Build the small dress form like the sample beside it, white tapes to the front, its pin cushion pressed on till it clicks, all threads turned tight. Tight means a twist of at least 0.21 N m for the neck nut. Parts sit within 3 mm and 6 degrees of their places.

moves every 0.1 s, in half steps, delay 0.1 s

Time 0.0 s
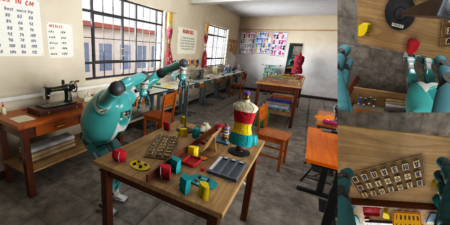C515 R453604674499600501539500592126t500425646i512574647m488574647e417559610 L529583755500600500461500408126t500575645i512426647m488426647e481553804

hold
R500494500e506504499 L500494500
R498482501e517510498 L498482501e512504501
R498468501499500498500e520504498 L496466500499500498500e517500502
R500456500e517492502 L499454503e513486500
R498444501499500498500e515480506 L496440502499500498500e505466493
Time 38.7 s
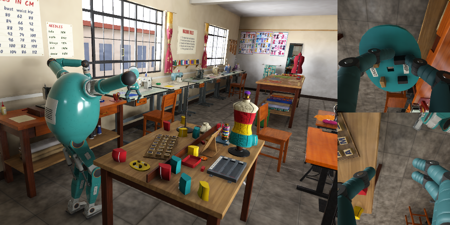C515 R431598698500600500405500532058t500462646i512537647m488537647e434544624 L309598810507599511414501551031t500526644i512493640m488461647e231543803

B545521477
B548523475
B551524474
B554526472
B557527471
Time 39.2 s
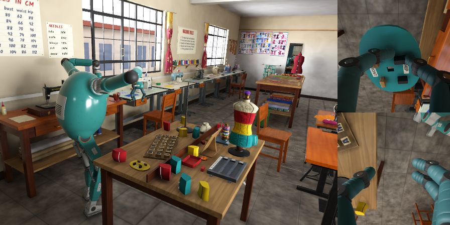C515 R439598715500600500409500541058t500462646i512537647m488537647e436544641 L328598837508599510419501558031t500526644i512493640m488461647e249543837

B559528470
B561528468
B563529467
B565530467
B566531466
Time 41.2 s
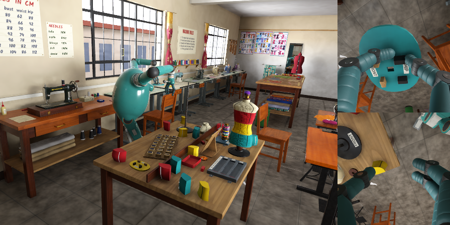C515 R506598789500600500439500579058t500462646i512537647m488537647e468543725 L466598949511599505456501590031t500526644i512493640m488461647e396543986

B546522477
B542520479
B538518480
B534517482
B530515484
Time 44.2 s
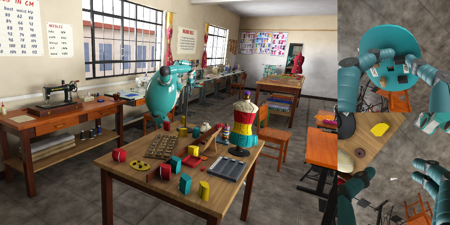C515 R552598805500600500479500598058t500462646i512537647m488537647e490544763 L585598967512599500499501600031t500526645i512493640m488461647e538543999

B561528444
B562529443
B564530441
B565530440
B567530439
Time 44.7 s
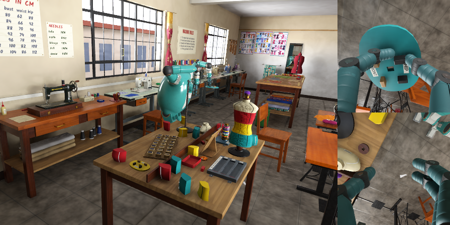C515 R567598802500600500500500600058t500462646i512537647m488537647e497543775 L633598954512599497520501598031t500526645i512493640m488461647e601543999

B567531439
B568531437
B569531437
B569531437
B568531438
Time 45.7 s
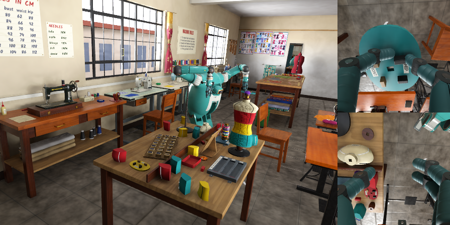C515 R596598786500600500545500589058t500462646i512537647m488537647e521543794 L723598891509599492562501578031t500526645i512493640m488461647e727543970

B559527445
B557527447
B555526450
B552525452
B549523455
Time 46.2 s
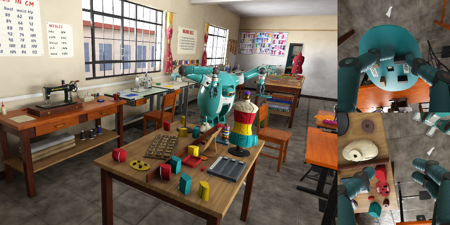C515 R605598775500600500563500578058t500462646i512537647m488537647e533543798 L751598852507599490577501564031t500526645i512493640m488461647e771543928

B546522458
B542520461
B538519464
B535518467
B531516471
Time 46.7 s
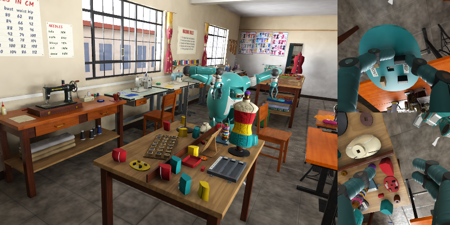C515 R610598766500600500574500567058t500462646i512537647m488537647e543544799 L767598818506599489586501551031t500526645i512493640m488461647e798543891

B528513474
B523511478
B519510483
B515508486
B510505490
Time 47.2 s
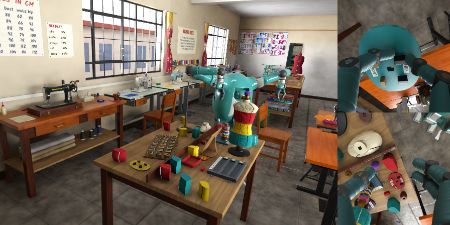C515 R613598760500600500580500560058t500462646i512537647m488537647e549544799 L774598797505599489590500543031t500526645i512493640m488461647e812543867

B506503494
hold
hold
hold
hold
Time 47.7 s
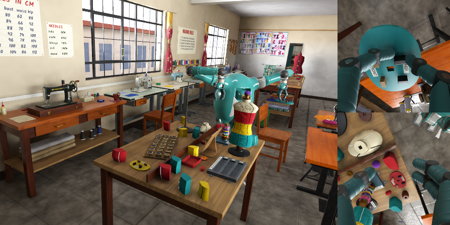C515 R613598759500600500581500559058t500462646i512537647m488537647e551544799 L775598793505599488591501541031t500526645i512493640m488461647e814543862

hold
hold
B502501496
B505504488
B510508476
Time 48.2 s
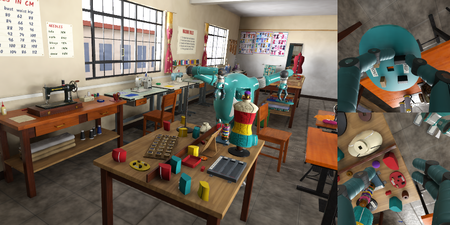C515 R613598759500600500581500558058t500462646i512537647m488537647e551544799 L775598793505599488591501541031t500526645i512493640m488461647e814543861

B516512464
B521515454
B526517445
B529519437
B531520431
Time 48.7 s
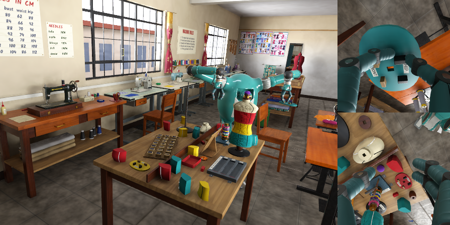C515 R609598761500600500589500546058t500462646i512537647m488537647e553544811 L774598772503599488596501527031t500526645i512493640m488461647e823543833

B534522426
B536523423
B536523423
B535523423
B534522425
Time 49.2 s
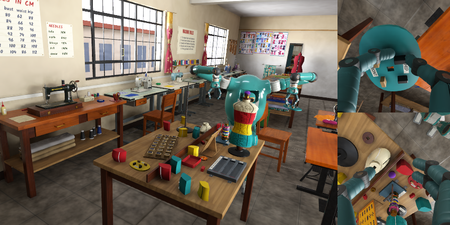C515 R603598767500600500598500520058t500462646i512537647m488537647e563543830 L765598731499599488600501500031t500526645i512493640m488461647e829543777

B532521429
B530520435
B527518441
B522515451
B517512460
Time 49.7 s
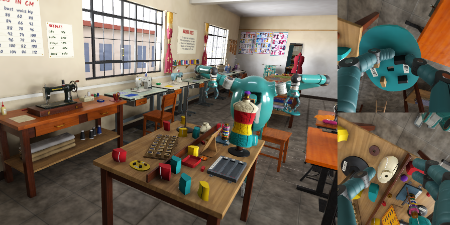C515 R599598774500600500600500494058t500462646i512537647m488537647e576543845 L746598698496599488597501474031t500526645i512493640m488461647e819543726

B513509471
B508506483
B503502493
hold
hold
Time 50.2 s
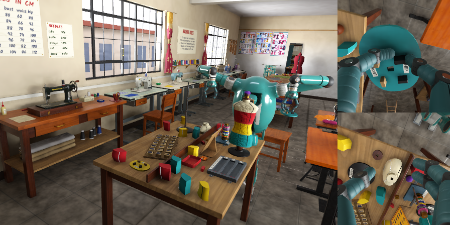C515 R598598776500600500599500484058t500462646i512537647m488537647e582544850 L737598687495599489594501465031t500526645i512493640m488461647e813543708

hold
hold
hold
hold
hold
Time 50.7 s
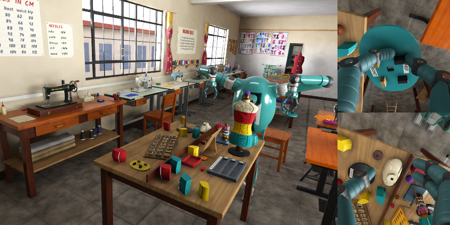C515 R598598777500600500599500484058t500462646i512537647m488537647e582544850 L737598687495599489594501465031t500526645i512493640m488461647e813543708

R511510488497496499500
R527520471496490500500
R545532455491482501500
R557544440487476501500
R567552431486474500500
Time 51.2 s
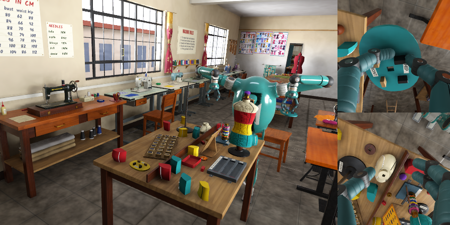C515 R605603770499600495600500494058t500462646i512537647m488537647e579546844 L737598687495599489594501465031t500526645i512493640m488461647e813543708

R571554426486472500500
R574556422485470498500
R574556422485470498500e483552392
R575556424483470496500
R576556423483470496500
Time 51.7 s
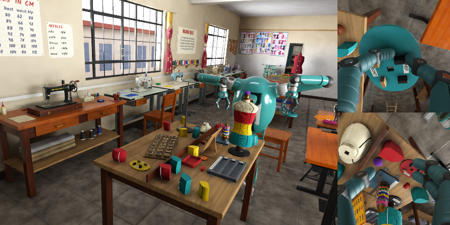C515 R624618749504598482598500521058t500462646i512537647m488537647e571559816 L737598687495599488594500465031t500526645i512493640m488461647e813543708

R574558422485472495500
R572556423484472494500
R570556424484470494500
R572558423484470494500
R572558423486470493500
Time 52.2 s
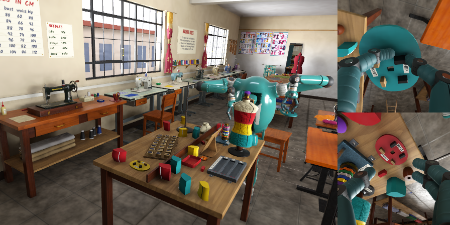C515 R645634728515594471588500547058t500462646i512537647m488537647e575577790 L737598687495599488594500465031t500526645i512493640m488461647e813543708

R570556424487472491500
R563552429487474491500
R556548436490476492500
R541536453491482494500
R527524468494488494500
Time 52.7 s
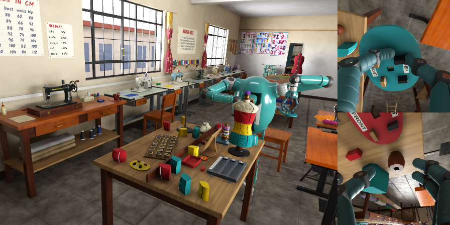C515 R664648709530590467574500567058t500462646i512537647m488537647e585591774 L737598687495599489594500465031t500526645i512493640m488461647e813543708

R513512482496494498500
hold
hold
hold
hold
R505512497
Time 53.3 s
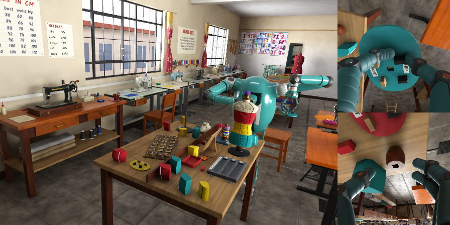C515 R666650706533588466571500570058t500462646i512537647m488537647e588594771 L737598687495599489594501465031t500526645i512493640m488461647e813543708

R511524491500502500500
R514532489
R513534487500502500500
R513534487
R512532490
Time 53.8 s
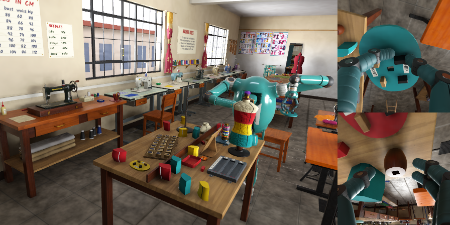C515 R669657703532588466572500569058t500462646i512537647m488537647e591598769 L737598687495599489594501465031t500526645i512493640m488461647e813543708

R510528489
R508522490
R506514494
R502506499
hold
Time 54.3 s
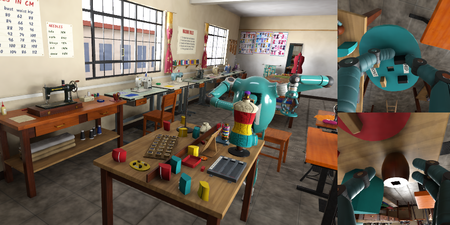C515 R671663701532588466572500569058t500462646i512537647m488537647e595602768 L737598687495599489594501465031t500526645i512493640m488461647e813543708

Rt500504500i500496500m500496500
Rt500512500i500488500m500488500
Rt500512500i500488500m500488500
Rt500512500i500488500m500488500
Rt500503499i500498499m500498499
Rt500508497i500496498m500494498
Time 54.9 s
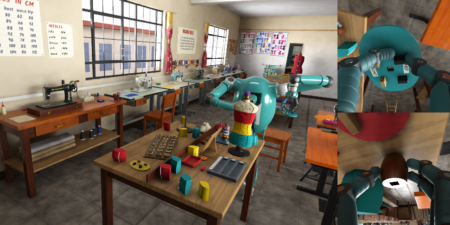C515 R671663701532588466572500569040t500471646i512527647m488528647e595603768 L737598687495599489594501465031t500526645i512493640m488461647e813543708

Rt500514495i500491497m500489497
Rt500516495i500489497m500487497
Rt500517495i500488497m500485496
Ri500488497
R500498500
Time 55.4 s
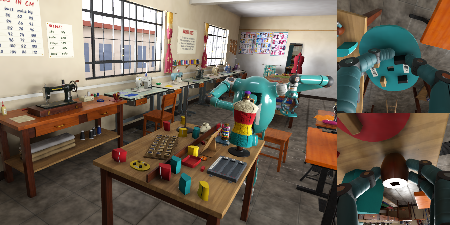C515 R671663701532588466572500569038t500473645i512526646m488528647e595603768 L737598687495599489594501465031t500526645i512493640m488461647e813543708

R500486500
R500472500
R500458500
R500450500
R500454500
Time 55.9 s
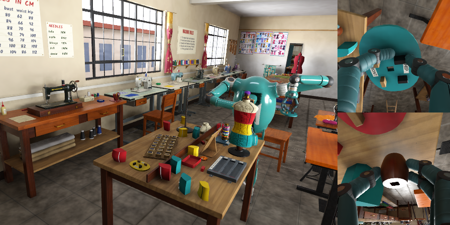C515 R671658701532588466572500569037t500473645i512526646m488528647e594600767 L737598687495599489594501465031t500526645i512493640m488461647e813543708

R500468500
R500484500
R500496500
hold
hold
R486486504500506500500
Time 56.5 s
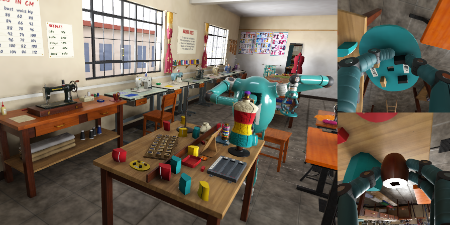C515 R671650701532588466572500569037t500473645i512526646m488528647e593596766 L737598687495599489594501465031t500526645i512493640m488461647e813543708

R467470512502514499500
R445450518500522500500
R428434525500528500500
R417422529500532500500e449442554
R412420533502536499500
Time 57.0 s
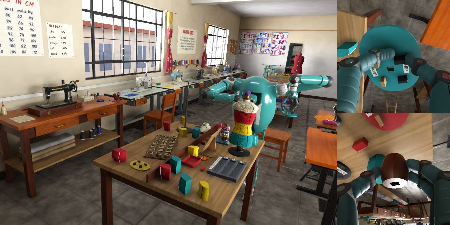C515 R660640704527588462582500557037t500473645i512526646m488528647e586590773 L737598687495599489594501465031t500526645i512493640m488461647e813543708

R411418531503536501500
R411418531501536502500
R411418531500536500500
R409418532500538500500
R411416531502536499500
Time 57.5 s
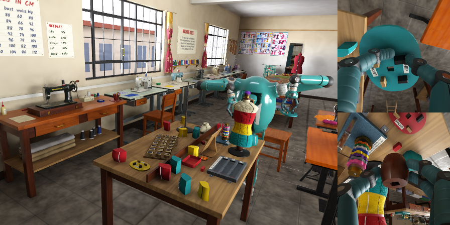C515 R635618713512589455596500526037t500473645i512526646m488528647e574573790 L737598687495599489594501465031t500526645i512493640m488461647e813542708

R411416531503536501500
R410416529501538502500
R411418531500538500500
R411418531500536500500
R411418531502536499500
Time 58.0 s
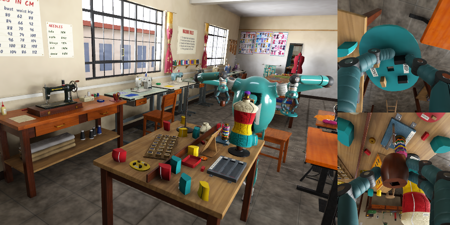C515 R610595721496589454600500492037t500473645i512526646m488528647e571559808 L737598687495599489594501465031t500526645i512493640m488461647e813542708

R408416530502536499500
R410418529501536502500
R410418529501536502500
R411418531500538500500e509466518
R412418530500538500500
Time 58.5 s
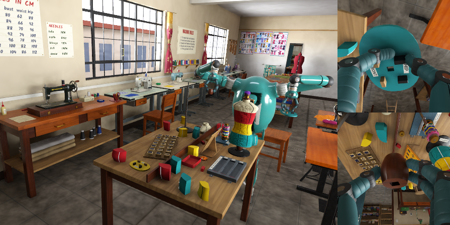C515 R585573730482589459591500459037t500473645i512526646m488528647e573549818 L737598687495599489594501465031t500526645i512493640m488461647e813542708

R412418530501536502500
R416422528501534502500
R425434524500530500500
R441448519500524500500
R463466512501516502500e507478493
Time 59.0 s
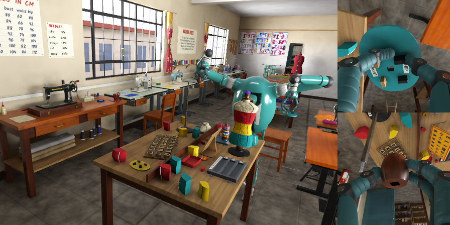C515 R562552738471590467573499432037t500473645i512526646m488528647e575542818 L737598687495599488594501465031t500526645i512493640m488461647e813543708

R482482505501508502500
hold
hold
R500500500
R498500501
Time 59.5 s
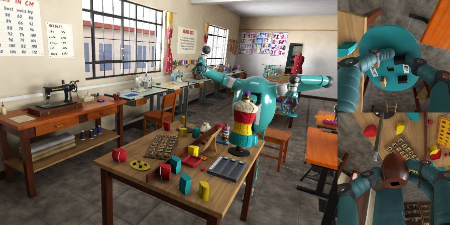C515 R557547739468590470568500427037t500473645i512526646m488528647e576539816 L737598687495599489594501465031t500526645i512493640m488461647e813543708

R489504502
R479510504
R465516505499502503500
R457520506
R454520506
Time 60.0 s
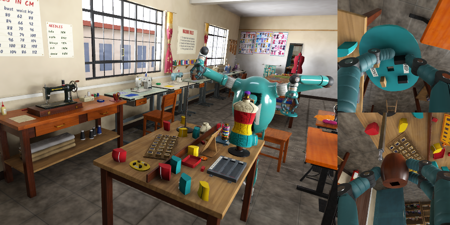C515 R551550740467589470568501426037t500473645i512526646m488528647e575541818 L737598687495599489594501465031t500526645i512493640m488461647e813543708

R455518507
R465514505
R476512503
R487506501
hold
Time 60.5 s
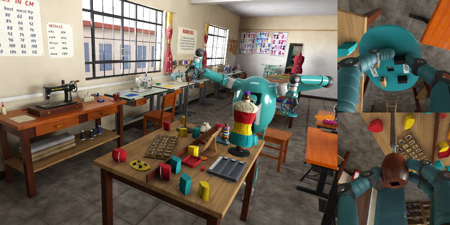C515 R542554742467589470568500426037t500473645i512526646m488528647e575543820 L737598687495599489594501465031t500526645i512493640m488461647e813543708

hold
hold
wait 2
R500504500
R501510502
R501512502
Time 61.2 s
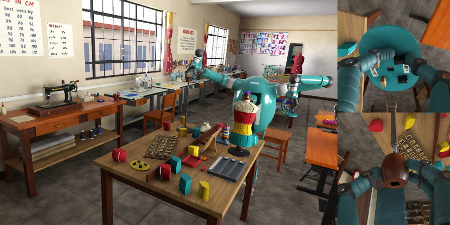C515 R541554742466589470568501426037t500473645i512526646m488528647e574543820 L737598687495599489594501465031t500526645i512493640m488461647e813543708

R500510500
R500510500500498500500
R500510500
R500510500
R500510500
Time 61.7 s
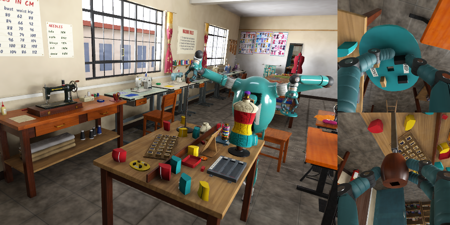C515 R542557742467589470568501427037t500473645i512526646m488528647e574544822 L737598687495599489594501465031t500526645i512493640m488461647e813543708

R500512500
R500510500
R502510499
R502510499
R500512500
